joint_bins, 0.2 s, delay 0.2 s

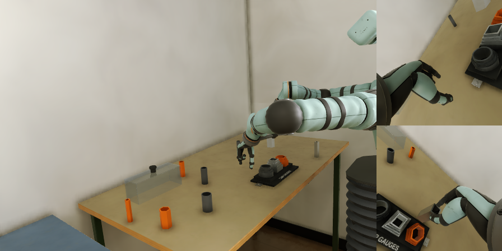R joints 87 31 -55 102 92 -124 127, 528 16 180, -7 9 -99, 99 -7 -8, 11, tips 12 23 104, 13 55 105, 5 38 53. L joints 75 84 -73 121 73 -54 64, 518 249 102, 1 0 -100, -94 33 -1, 32, tips 13 -8 105, 13 -70 105, 5 -37 62. Torso joints 177. Base. Camera -73 1208 507, 66 -72 -20, -75 -66 -8

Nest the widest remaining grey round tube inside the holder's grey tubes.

128 123 125 128 125 129 131 0 128 128 128 128 128 128 128 128 128 120 141 128 104 183 145 43 104 128 128 128 128 128 128 128 128 128 128 128 128 128
